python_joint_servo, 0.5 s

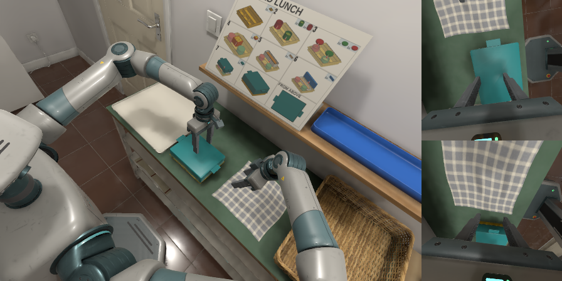R joints 124 56 -124 105 -55 66 -53, 571 -276 106, 0 39 -92, -100 0 0, 66. L joints 104 11 -92 92 105 -85 -10, 572 -64 104, -1 -8 -100, -100 1 1, 66. Torso joints 542. Base. Camera 171 -380 825, 49 34 -80, 68 -72 11
right.servo_j([2.170, 0.971, -2.168, 1.835, -0.956, 1.147, -0.920])
right.gripper.move(0.066)
left.servo_j([1.809, 0.187, -1.610, 1.601, 1.827, -1.487, -0.176])
left.gripper.move(0.066)
torso.move(0.542)
base.move(0.000, 0.000, 0.000)

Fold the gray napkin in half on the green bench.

right.servo_j([2.137, 1.051, -2.146, 1.632, -1.058, 1.348, -1.098])
left.servo_j([1.750, -0.104, -1.571, 1.222, 1.794, -1.412, -0.269])
